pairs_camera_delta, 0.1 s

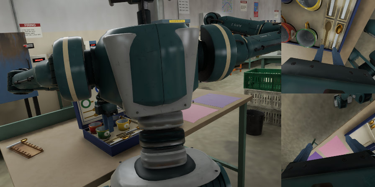R 335 -122 947, 10 97 24, -97 14 -18, 110. L -139 152 896, 10 96 25, 63 13 -76, 28. Base. Camera 449, -10 -97 -24

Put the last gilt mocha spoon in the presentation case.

R: position x=+0 y=+0 z=+0 | L: position x=-47 y=+3 z=+3 rotation rx=-0.1 ry=+0.0 rz=+0.0 | base forward=+0 left=+0 turn_left=+0.0
